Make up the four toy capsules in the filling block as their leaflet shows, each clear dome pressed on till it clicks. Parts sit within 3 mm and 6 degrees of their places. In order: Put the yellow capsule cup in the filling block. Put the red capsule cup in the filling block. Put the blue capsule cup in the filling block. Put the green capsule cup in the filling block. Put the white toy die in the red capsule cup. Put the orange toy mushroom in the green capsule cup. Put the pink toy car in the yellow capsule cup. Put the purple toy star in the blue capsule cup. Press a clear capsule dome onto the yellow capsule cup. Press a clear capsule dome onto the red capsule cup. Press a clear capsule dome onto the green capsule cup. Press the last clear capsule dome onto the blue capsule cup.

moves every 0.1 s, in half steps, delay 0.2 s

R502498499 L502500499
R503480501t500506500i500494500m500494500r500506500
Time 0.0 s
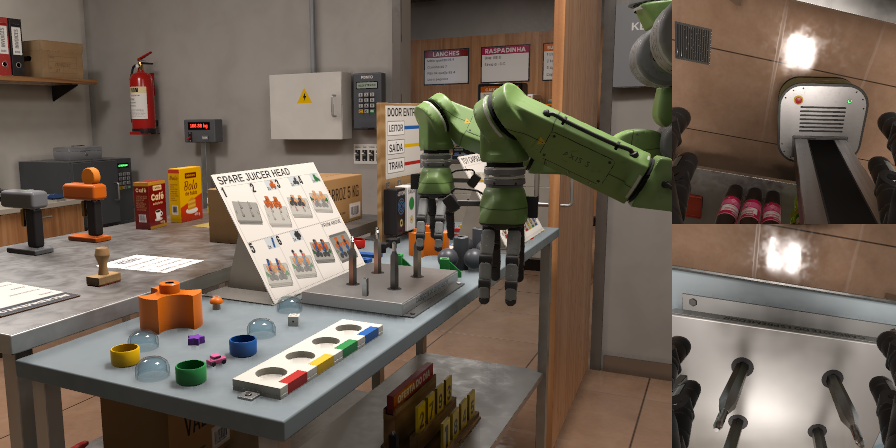C509 R548563613500600500469500405126t518426647i518574647m482574647r482426647e620520595 L560563511500600500531500595126t518574647i518426647m482426647r482574647e630526491

R504452505t500512500i500489500m500489500r500511500 L502498499
R510438522t500511500i500489500m500489500r500511500e493472510
R517438547t500509499i500490499m500490499r500510499e493476518
R521456563t500506500i500489500m500489500r500511500e495484524
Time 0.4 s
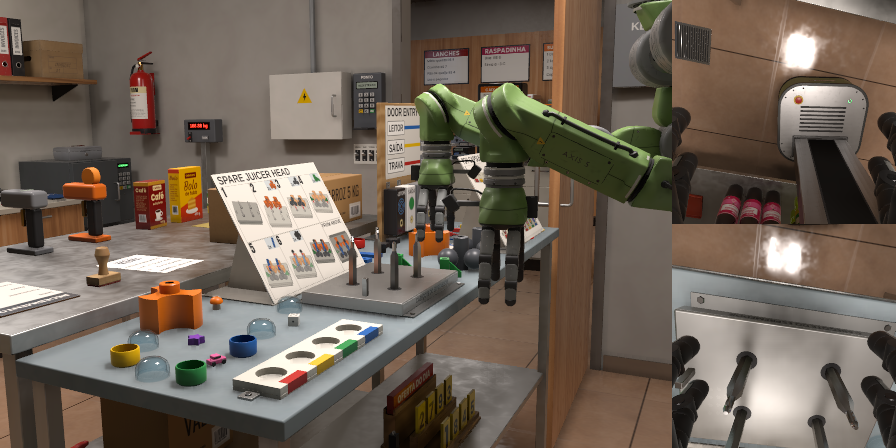C509 R549556614500600500469500405114t518435647i518565647m482565647r482435647e620517595 L560563511500600500531500595126t518574647i518426647m482426647r482574647e630526491

R523480566t500505500i500489500m500489500r500511500e500490524
R519496548t500505500i500488500m500488500r500512500e501498517
R510500522t500507500i500489500m500489500r500511500e501498506
Rt500508500i500489500m500489500r500511500e501500502
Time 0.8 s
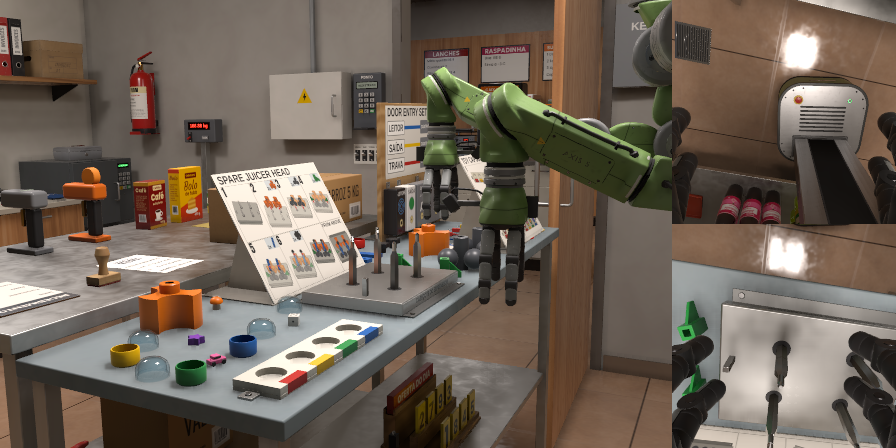C509 R553549627500600500469500405093t518443647i518552647m482552647r482448647e620514600 L560563511500600500531500595126t518574647i518426647m482426647r482574647e630526491

Rt500508500i500488500m500488500r500512500
Rt500509500i500489500m500489500r500511500
Rt500509500i500495500m500495500r500505500
Rt500509500i500496500m500496500r500504500
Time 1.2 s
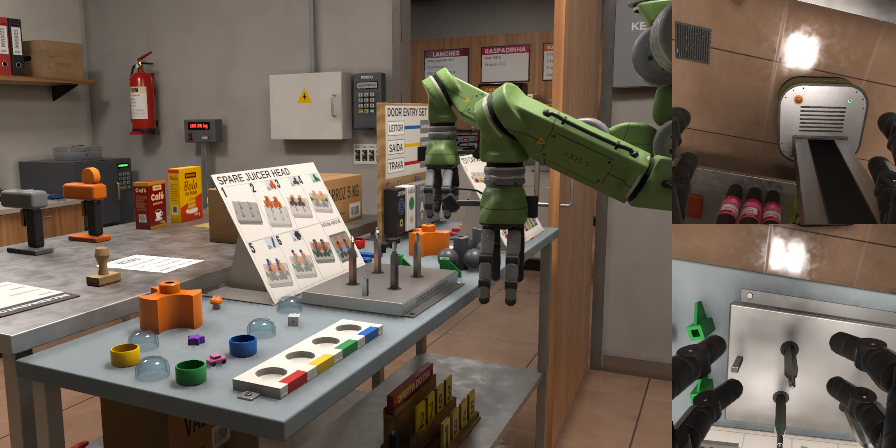C509 R553549628500600500469500405069t518453647i518538647m482538647r482462647e620514600 L560563511500600500531500595126t518574647i518426647m482426647r482574647e630526491

R504498498i500499500m500499500r500501500
Ri500492499m500492499r500508499
Rt500502500i500499500m500499500r500501500
Rt500502500i500498500m500498500r500502500
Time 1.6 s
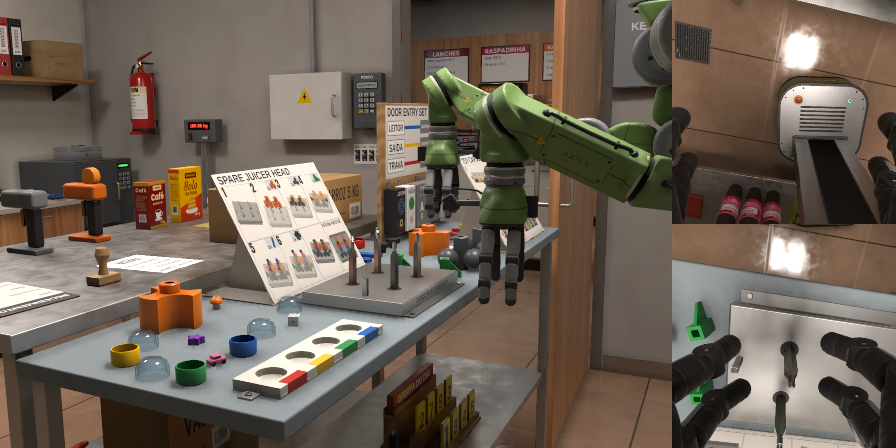C509 R553549628500600500469500405055t518463647i518534647m482534647r482466647e620514600 L560563512500600500531500595126t518574647i518426647m482426647r482574647e630526491

Rt500507499i500494499m500494499r500506499
Rt500503500i500501500m500501500r500499500 B501500500
B506502497
B516506491
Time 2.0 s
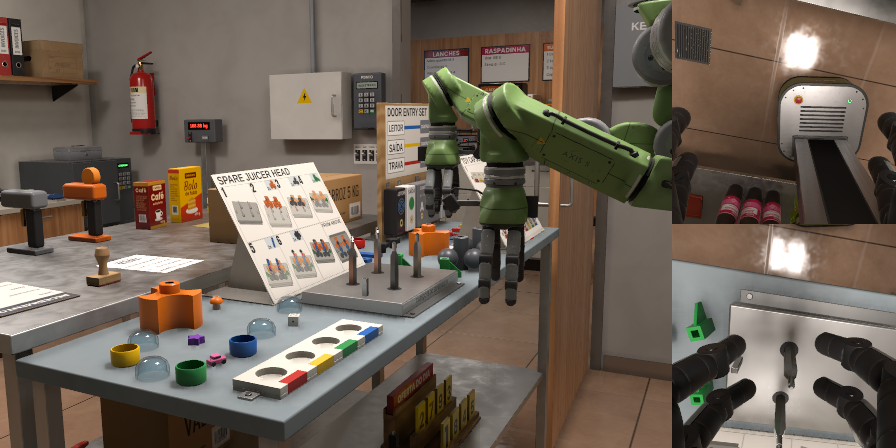C509 R553549628500600500469500405045t518468646i518528646m482528646r482472646e620513600 L560563511500600500531500595126t518574647i518426647m482426647r482574647e630526491

B528509485
B538512481
Ri500501500m500501500r500499500 B546515477
B551517474
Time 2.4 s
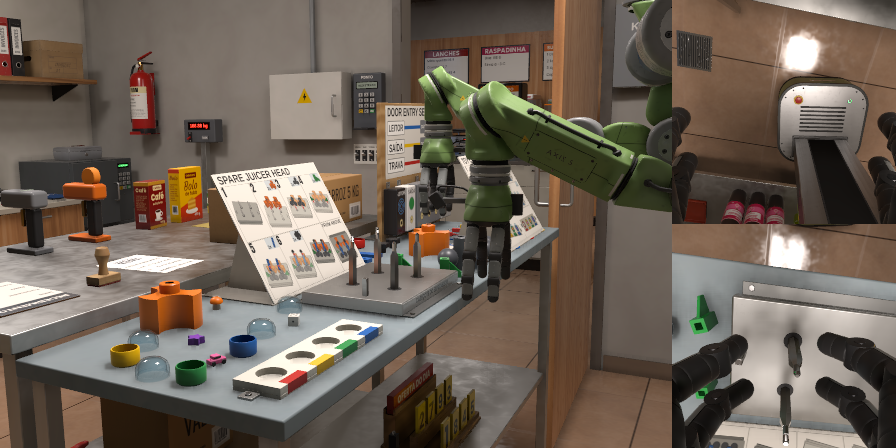C509 R549548631499600500466500406049t518467647i518532647m482532647r482468647e615513601 L553562514499600500534500594126t518574647i518426647m482426647r482574647e622526491

B554517472
B554517472
B553516473
B548515475
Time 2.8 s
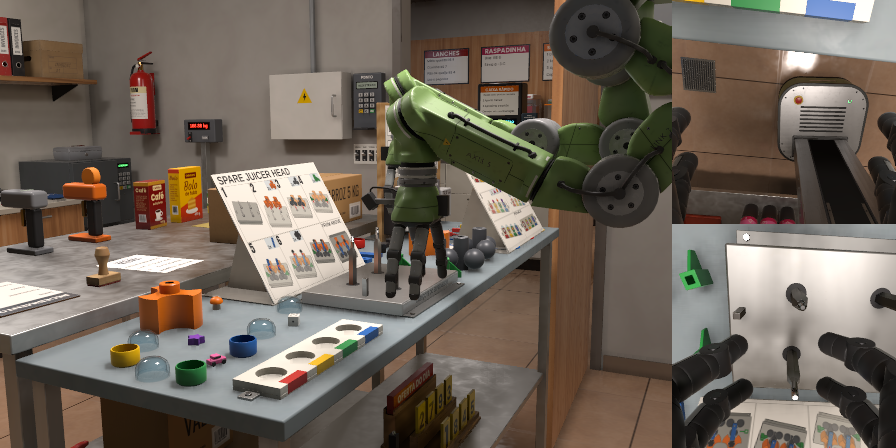C509 R534549638500600500460500408049t518467647i518532647m482532647r482468647e598514604 L529563521500600500540500592126t518574647i518426647m482426647r482574647e597526494

B541513478
B533511482
B523508488
B512504494
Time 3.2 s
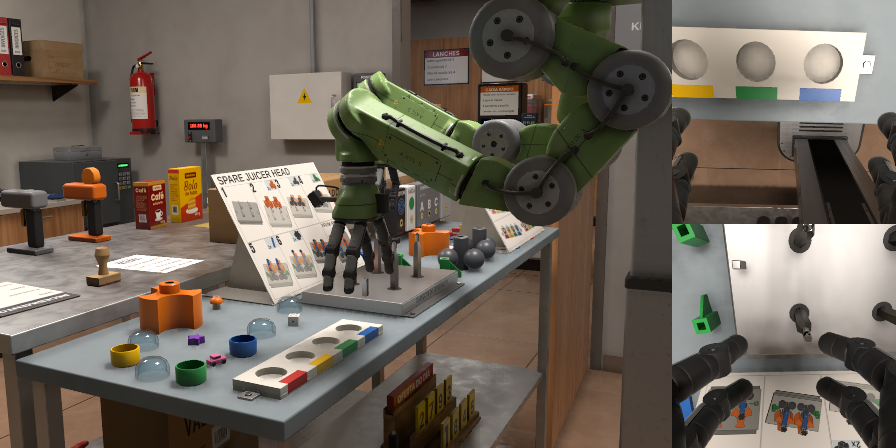C509 R519549648500600500453500412049t518467647i518532647m482532647r482468647e582513609 L505563533500600500547500588126t518574647i518426647m482426647r482574647e573525499

hold
hold
hold
hold
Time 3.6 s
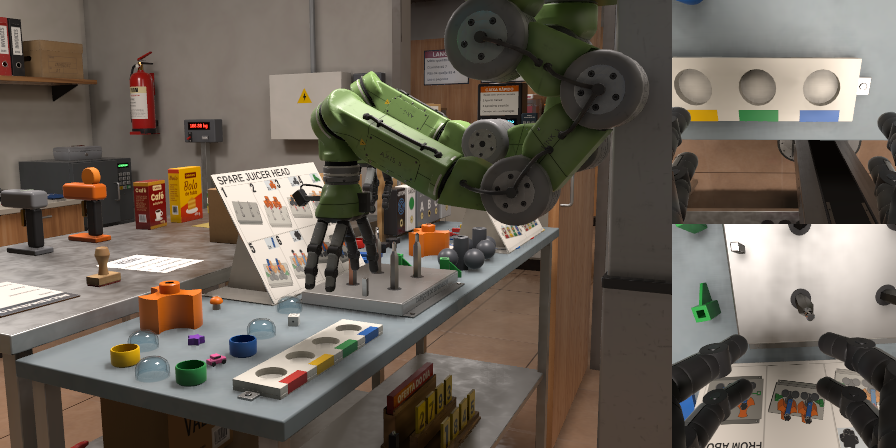C509 R517549650500600500451500413049t518467647i518532647m482532647r482468647e577513610 L500563535500600500549500587126t518574647i518426647m482426647r482574647e565525501

hold
hold
hold
hold
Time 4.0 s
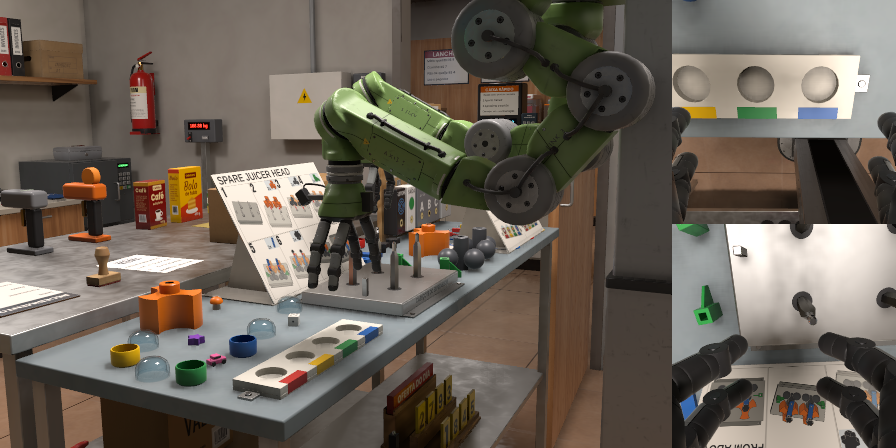C509 R517549651500600500451500413049t518467647i518532647m482532647r482468647e577513610 L501563535500600500549500587126t518574647i518426647m482426647r482574647e565526501

hold
hold
L472498510500490500500t500497500i500504500m500504500r500496500
L439496521500478500500t500491500i500509500m500509500r500491500
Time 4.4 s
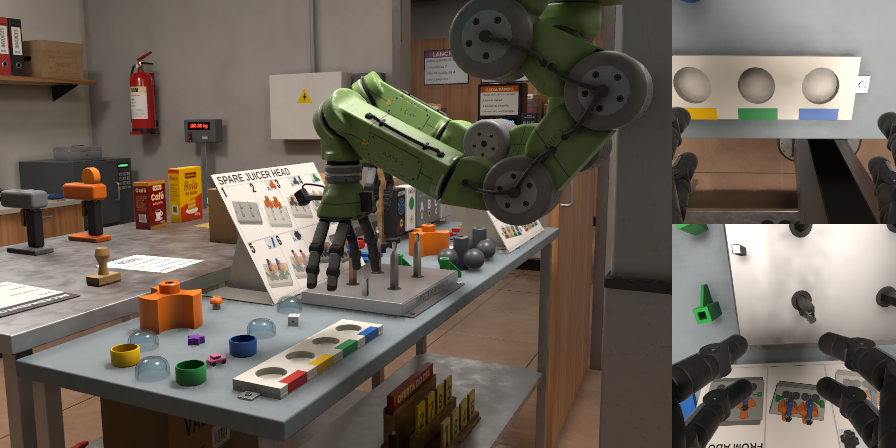C509 R517549650500600500451500413049t518467647i518532647m482532647r482468647e577513610 L501563535500600500549500587126t518574647i518426647m482426647r482574647e565525501

L412496528500468500500t500488500i500512500m500512500r500488500
L402498525500464500500t500490500i500511500m500511500r500489500
L401496509501464502500t500493500i500511500m500511500r500489500
L409494486501462502500t500494500i500511500m500511500r500489500
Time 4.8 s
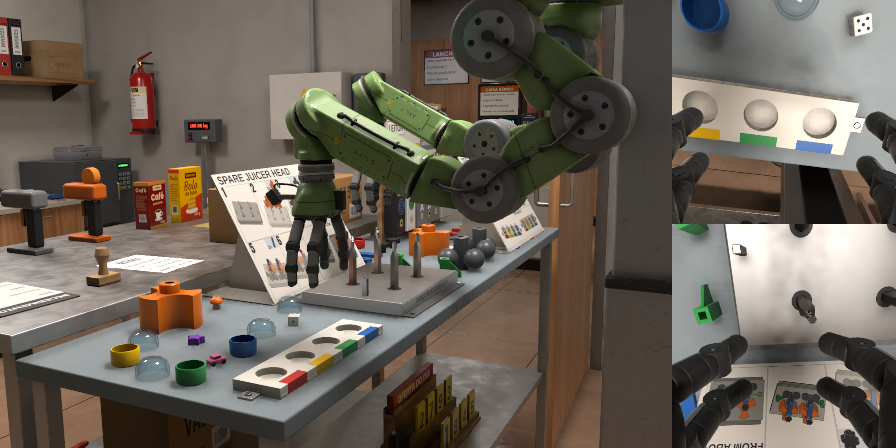C509 R517549651500600500451500413049t518467647i518532647m482532647r482468647e577514610 L487562539501600500533500594111t518563647i518437647m482437647r482563647e554525507

L427494451500462503500t500495500i500511500m500511500r500489500
L439496428500462503500t500494500i500511500m500511500r500489500
L430498435500462503500t500493500i500511500m500511500r500489500e448496495
L409498454500462503500t500492500i500511500m500511500r500489500e426484503
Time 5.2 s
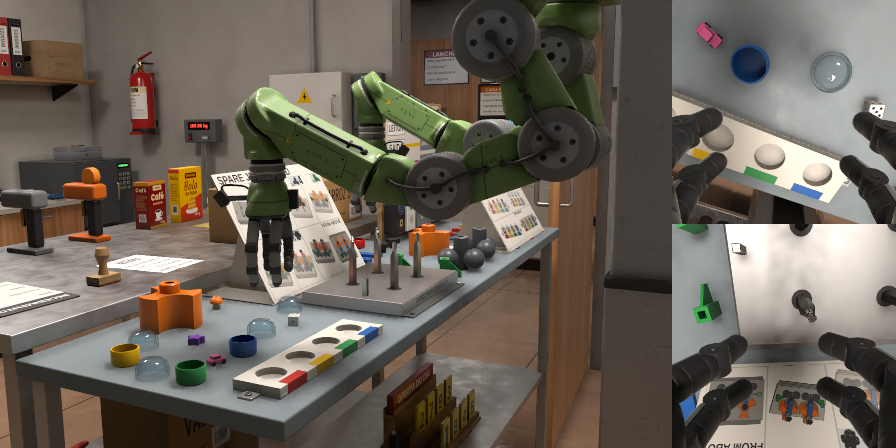C509 R517549651500600500451500413049t518467647i518532647m482532647r482468647e577513610 L469562534501600500506500600090t518555647i518450647m482450647r482550647e538525512

L398500469500464503500t500491500i500512500m500512500r500488500e413474505
L393500477500464503500t500491500i500505500m500505500r500495500e410474504
L393500480500462503500t500491500i500505500m500505500r500495500e408476501
L395500479500462503500t500491500i500503500m500503500r500496500
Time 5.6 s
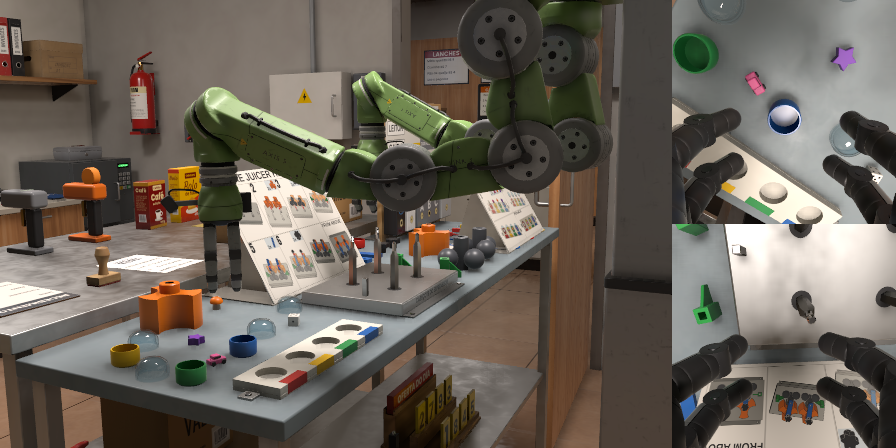C509 R517549650500600500451500413049t518467647i518532647m482532647r482468647e577513610 L449562525501600500479500598066t518545647i518463647m482463647r482537647e524521512

L397504479500462503500t500499499i500504499m500504499r500496499
L399514478501462504500t500496499i500510498m500510498r500490498
L409536481501464504500t500496500i500501500m500501500r500499500
L421552485500464503500i500503500m500503500r500496500
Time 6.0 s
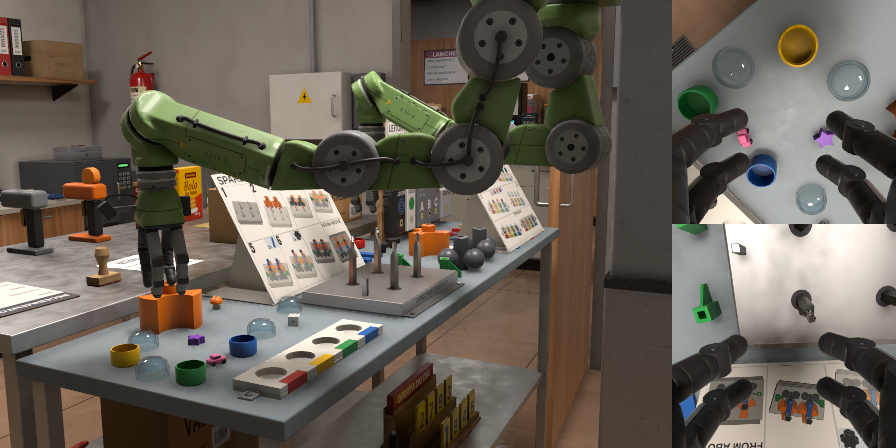C509 R517549650500600500451500413049t518467647i518532647m482532647r482468647e577514610 L426563521502600500453501588055t518538646i518467646m482467646r482532646e503516512

L450564491500468503500i500496501m500496501r500504501
L476562497499474506500t500499500
L496542501501484504500
hold
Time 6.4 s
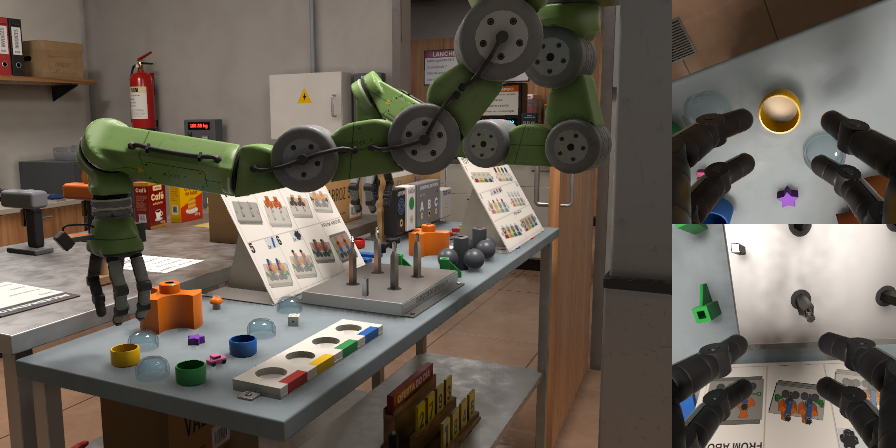C509 R516549650500600500451500413049t518467647i518532647m482532647r482468647e577514610 L412575518502600500433501574048t518533647i518469646m482469646r482530646e489514511

L504498502500500503500
hold
L503498500500498500500
L503496500500482500500
